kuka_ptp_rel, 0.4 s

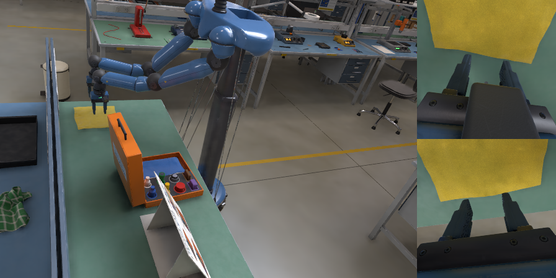R joints 7 34 66 0 -100 79, 632 -281 904, 0 0 -100, 100 7 0, 50. L joints -29 50 38 0 -87 -57, 619 -85 903, 0 0 -100, -100 -7 0, 49. Torso joints 720. Base. Camera 749 1655 1978, -37 -74 -56, -93 32 18

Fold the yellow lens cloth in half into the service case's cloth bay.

R: PTP_REL {A1 0.01, A2 -0.11, A3 0.23, A4 0.00, A5 -0.12, A6 -0.01}
L: PTP_REL {A1 -0.01, A2 -0.08, A3 0.14, A4 0.00, A5 -0.06, A6 0.01}
SET_torso({t1 -35.5})
